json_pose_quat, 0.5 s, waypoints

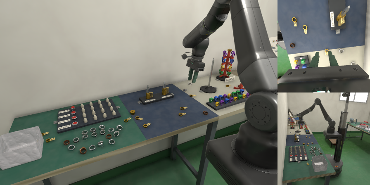R 603 -66 932, 0 12 -99, 100 8 1, 31. Base. Camera -235 500 1358, 86 -23 -47, -27 -96 -3
{"arm": {"position": [0.603, -0.066, 0.932], "rotation": [0.041, -0.676, -0.734, -0.044], "gripper": 0.031}, "base": [0.000, 0.000, 0.000]}

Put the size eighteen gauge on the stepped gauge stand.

{"arm": {"position": [0.546, -0.225, 0.939], "rotation": [0.072, -0.707, -0.699, -0.074]}}
